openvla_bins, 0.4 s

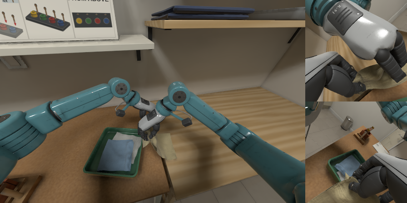R -14 149 429, 0 79 62, -98 14 -17, 0, tips 16 41 123, 21 57 125, 5 54 125. L -17 97 494, 0 79 62, -98 13 -16, 0, tips 16 -34 125, 21 -48 125, 3 -46 125. Base. Head -12 38. Camera 536, 0 -79 -62

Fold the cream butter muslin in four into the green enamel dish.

108 128 119 128 131 132 0 128 128 128 128 128 128 128 128 128 109 128 119 129 132 131 0 128 128 128 128 128 128 128 128 128 128 128 128 128 128
